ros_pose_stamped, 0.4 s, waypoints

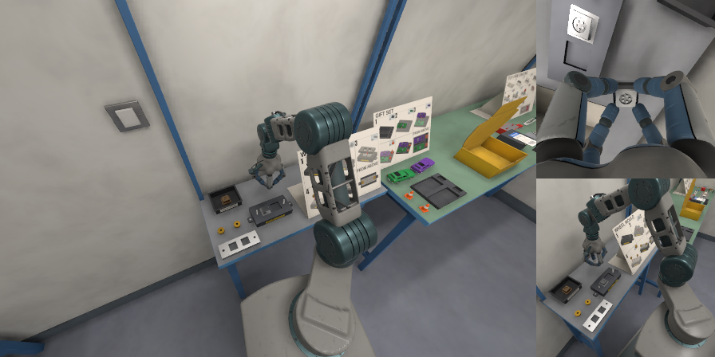R 590 6 95, 1 0 -100, 98 -18 1, 37, tips 0 -28 157, 29 0 157, 0 28 157, -27 0 157. Base. Camera 17 145 760, 66 -15 -74, -23 -97 0
pose: {position: {x: 0.5899, y: 0.0060, z: 0.0947}, orientation: {x: 0.770, y: 0.639, z: 0.003, w: 0.001}}
gripper: {position: 0.0369}
thumb: {thumb_x: 0.0000, thumb_y: -0.0279, thumb_z: 0.1569}
index: {index_x: 0.0286, index_y: 0.0000, index_z: 0.1570}
middle: {middle_x: 0.0000, middle_y: 0.0280, middle_z: 0.1571}
ring: {ring_x: -0.0274, ring_y: 0.0000, ring_z: 0.1570}
base: {forward: 0.0000, left: 0.0000, turn_left: 0.000}

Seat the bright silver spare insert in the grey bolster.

pose: {position: {x: 0.5458, y: 0.0027, z: 0.0951}, orientation: {x: 0.973, y: 0.232, z: 0.001, w: 0.000}}
gripper: {position: 0.0233}
thumb: {thumb_x: 0.0000, thumb_y: -0.0171, thumb_z: 0.1529}
index: {index_x: 0.0108, index_y: 0.0000, index_z: 0.1491}
middle: {middle_x: 0.0000, middle_y: 0.0112, middle_z: 0.1493}
ring: {ring_x: -0.0116, ring_y: 0.0000, ring_z: 0.1500}
base: {forward: 0.0010, left: 0.0000, turn_left: 0.001}
